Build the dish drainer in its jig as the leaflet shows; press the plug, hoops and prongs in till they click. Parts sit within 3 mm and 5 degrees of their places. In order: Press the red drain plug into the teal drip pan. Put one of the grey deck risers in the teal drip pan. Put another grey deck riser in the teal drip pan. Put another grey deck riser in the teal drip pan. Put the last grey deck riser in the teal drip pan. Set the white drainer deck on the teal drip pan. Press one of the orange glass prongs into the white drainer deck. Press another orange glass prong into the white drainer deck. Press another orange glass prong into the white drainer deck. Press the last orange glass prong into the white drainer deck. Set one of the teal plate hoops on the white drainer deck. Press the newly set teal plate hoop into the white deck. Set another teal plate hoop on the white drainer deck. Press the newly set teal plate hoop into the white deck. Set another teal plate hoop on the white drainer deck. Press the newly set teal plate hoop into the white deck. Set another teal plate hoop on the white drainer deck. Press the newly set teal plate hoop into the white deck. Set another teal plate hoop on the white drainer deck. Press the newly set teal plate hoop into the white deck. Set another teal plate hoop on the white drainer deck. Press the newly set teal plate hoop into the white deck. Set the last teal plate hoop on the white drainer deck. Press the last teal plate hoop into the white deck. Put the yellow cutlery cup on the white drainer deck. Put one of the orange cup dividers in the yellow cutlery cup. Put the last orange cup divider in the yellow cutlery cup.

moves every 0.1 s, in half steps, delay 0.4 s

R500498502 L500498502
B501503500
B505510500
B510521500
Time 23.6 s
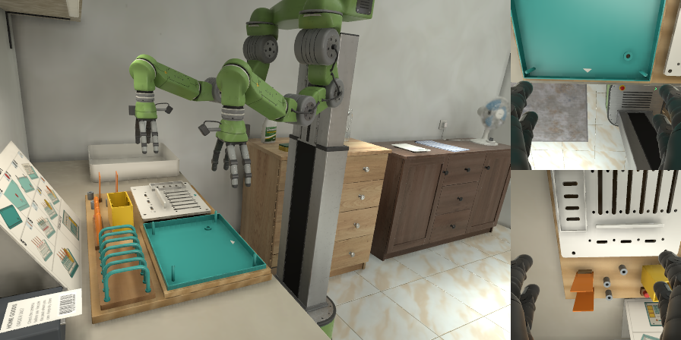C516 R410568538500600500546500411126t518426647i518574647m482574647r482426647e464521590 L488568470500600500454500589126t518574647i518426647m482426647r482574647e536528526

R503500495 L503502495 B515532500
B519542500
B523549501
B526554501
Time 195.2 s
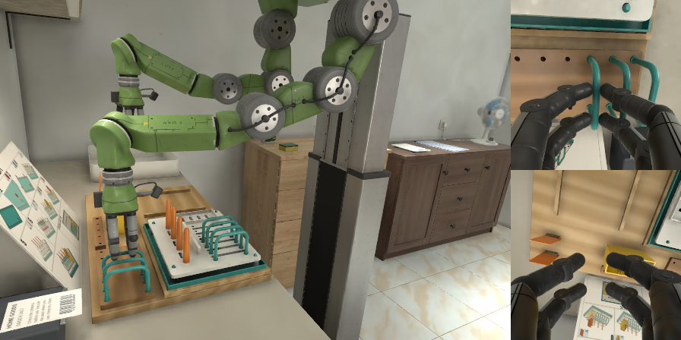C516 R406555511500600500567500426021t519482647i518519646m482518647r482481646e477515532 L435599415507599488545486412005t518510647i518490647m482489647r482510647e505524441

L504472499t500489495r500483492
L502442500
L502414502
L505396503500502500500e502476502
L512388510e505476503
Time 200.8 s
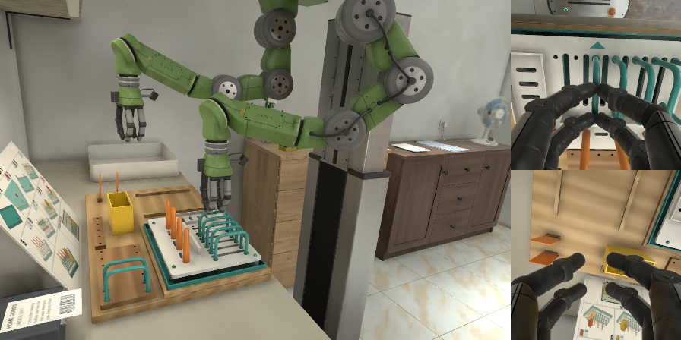C516 R406555511500600500567500426021t519482647i518519646m482518647r482481646e477517532 L479589460500600500547500412000t518507647i518493647m482492647r482506647e556530455

L506526499t500485492i500524486m500524486r500474485
L504526499t500484491i500526485m500525485r500472484
Lt500483491i500527484m500526484r500471483
Lt500485492i500524487m500523487r500474486
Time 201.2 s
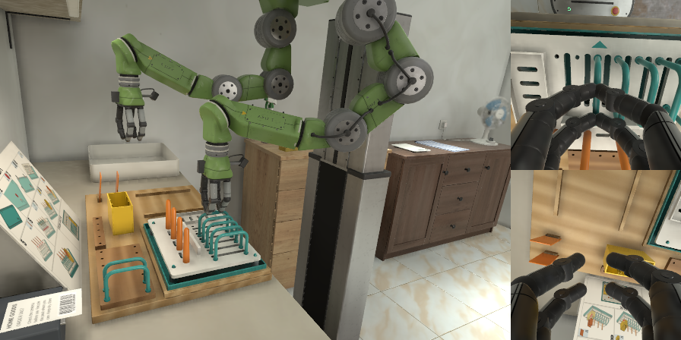C516 R407555511500600500567500426021t519482647i518519646m482518647r482481646e476517532 L479590461499600500547501412000t518504645i518495646m482495646r482506646e556531455

Lt500484492i500525486m500524486r500473485
Lt500483491i500526485m500525485r500472484
L504522499t500484492i500525486m500524487r500473485
L504496499t500484491i500526485m500525485r500472484
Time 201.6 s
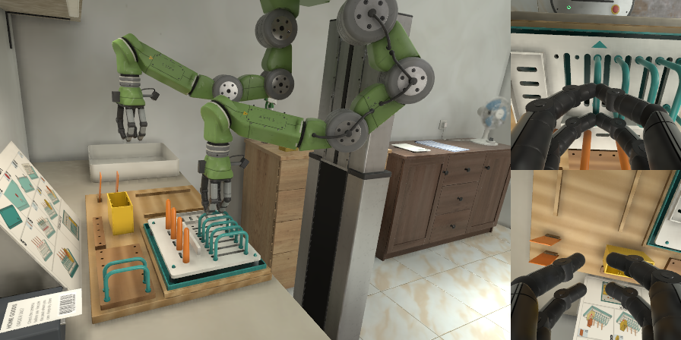C516 R407555511500600500567500426021t519482647i518519646m482518647r482481646e476517532 L479590461498600500547501412000t518505645i518495646m482495646r482506646e556531455

L501468496t500484492i500525486m500524486r500473485
L489438482500500498500t500488494i500519490m500518490r500480489
L475428464498500498500t500489495m500518491r500481490
L458454439495500497500t500494497i500512494m500512494r500488494
L442490419493500497500t500503499i500500498m500500498r500500498
L430508407493502497500t500509500i500491500m500491500r500509500
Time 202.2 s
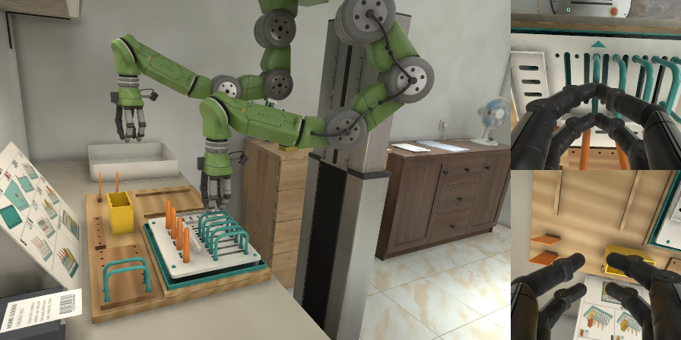C516 R406556511500600500567500426021t519482647i518519646m482518647r482481646e476517532 L478584459500600500547500412000t518505646i518495646m482495646r482505646e555529455

L428512405493502497500t500509501i500490501m500491501r500510501
L428512405491500498500r500508501
L430512407491500498500
L432510407492502499500
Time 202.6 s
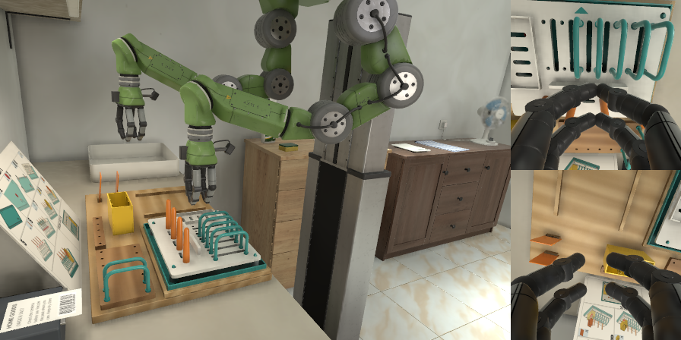C516 R406555511500600500567500426021t519482647i518519646m482518647r482481646e477517532 L467580444502600497546496412000t518509645i518493645m482492645r482507646e542527453

L432512409492502499500
L435518412492500499500
L441524419492500499500
L462534448
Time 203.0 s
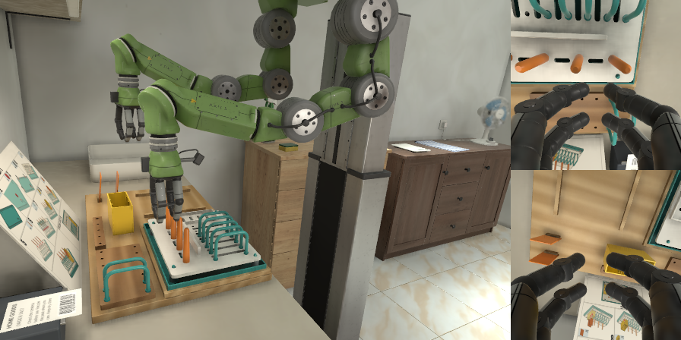C516 R406555511500600500567500426021t519482647i518519646m482518647r482481646e477517532 L452582424505600493546491412014t518515647i518485647m482485647r482515647e524525447

L482540479496502503500
L497530496
hold
L504500501
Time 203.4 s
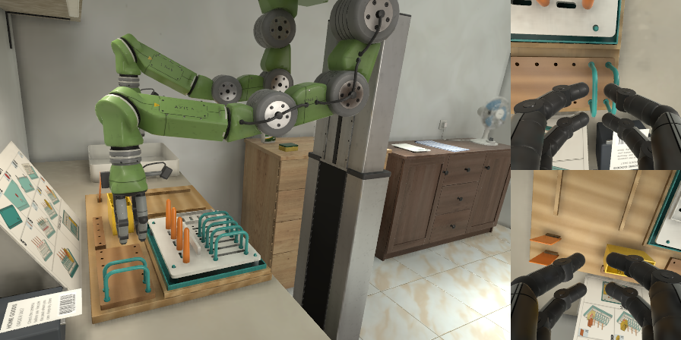C516 R406555511500600500567500426021t519482647i518519646m482518647r482481646e477517532 L441586409508599489546487412015t518515647i518485647m482485647r482515647e511521440

Le502510502
hold
hold
L500514500
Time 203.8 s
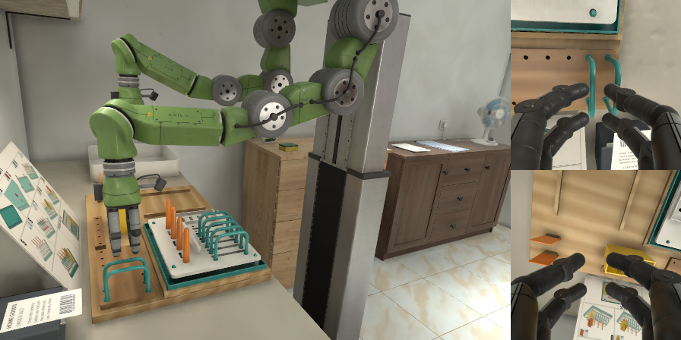C516 R406555511500600500567500426021t519482647i518519646m482518647r482481646e477517532 L439591407507599488545486412015t518515647i518485647m482485647r482515647e509522439

L500528500
L500532500
L502526500t500497500i500503500m500503500r500497500
L502518500t500495500i500505500m500505500r500495500
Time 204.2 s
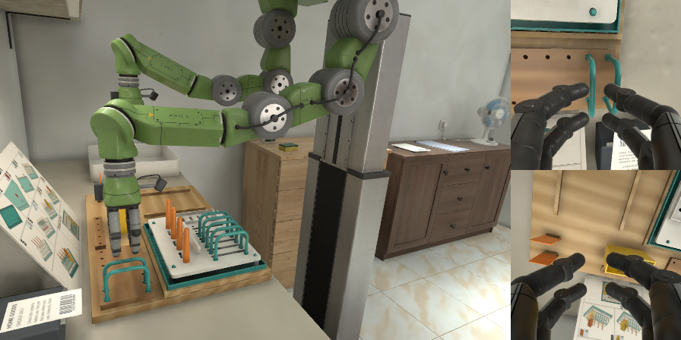C516 R406555511500600500567500426021t519482647i518519646m482518647r482481646e477517532 L439592407506599488545486412015t518515647i518485647m482485647r482515647e509523439

L502508500t500495500i500505500m500505500r500495500
L502502502t500495500i500505500m500505500r500495500
Li500505500m500503500r500495500
Lt500497498i500505498m500505498r500495498
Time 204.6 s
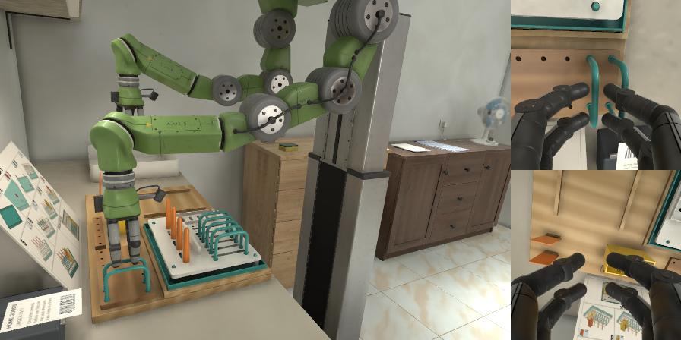C516 R406555511500600500567500426021t519482647i518519646m482518647r482481646e477517532 L439598407507599488545486412012t518514647i518486647m482486647r482514647e508524439

Lt500493496i500511495m500512495r500489495
Lt500488494i500517491m500517491r500484491
L502496500r500484492
L502474500
L502446500i500515493
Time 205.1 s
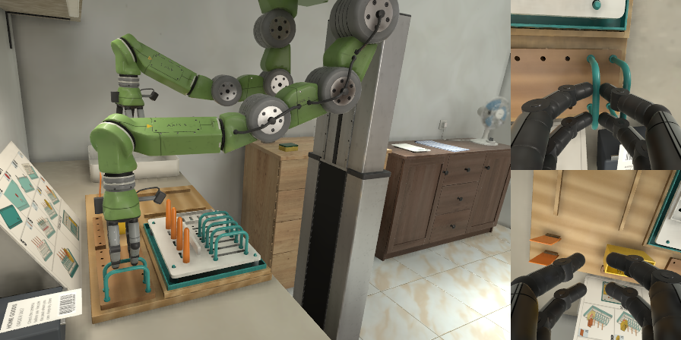C516 R406555511500600500567500426021t519482647i518519646m482518647r482481646e477517532 L439599407506599488545486412004t518510647i518490647m482490647r482510647e508524439

L502416500
L504400501
L508392509e501470504
L514396520e505474507
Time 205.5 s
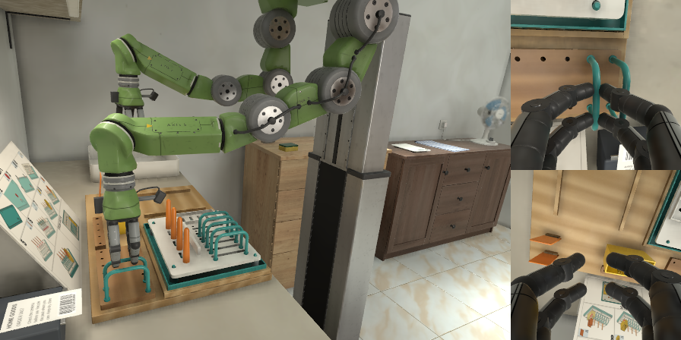C516 R406555511500600500567500426021t519482647i518519646m482518647r482481646e477517532 L439596407506599488545486412003t518510646i518491646m482491646r482509646e508523439

L528414542
L542436565
L554466584
L557486591
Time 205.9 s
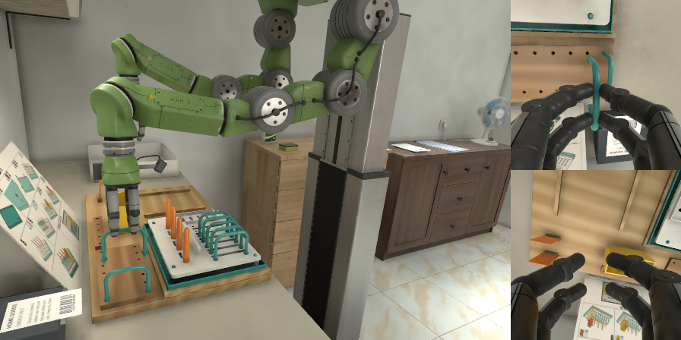C516 R406555511500600500567500426021t519482647i518519646m482518647r482481646e477517532 L440576408505599488545486412003t518510646i518491646m482491646r482509646e510518440

L560502593
L558506595
L558508595
L560506593
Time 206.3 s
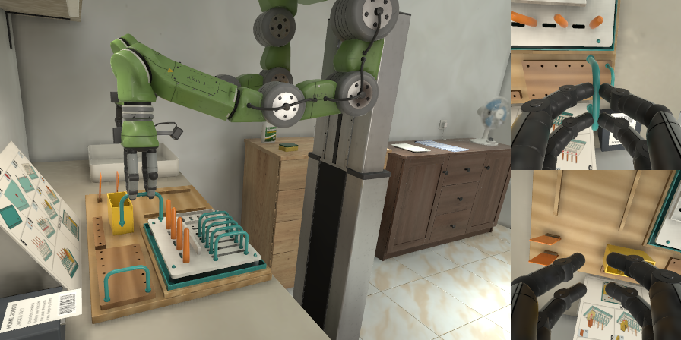C516 R406556511500600500567500426021t519482647i518519646m482518647r482481646e477517532 L446564420505599487545486412003t518509646i518491646m482491646r482509646e518517445

L560508593
L558512593502498500500e550506519
L557528589e545516514
L551546580e540520509
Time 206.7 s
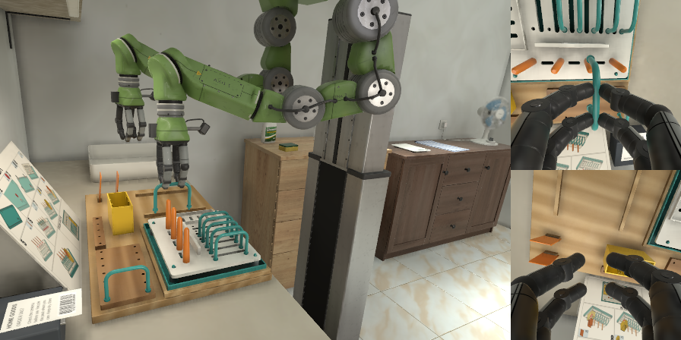C516 R406555511500600500567500426021t519482647i518519646m482518647r482481646e477517532 L458565439505599487545486412003t518509646i518491646m482491646r482509646e531519453

L539568560
L525582538
L514574520
L505554507
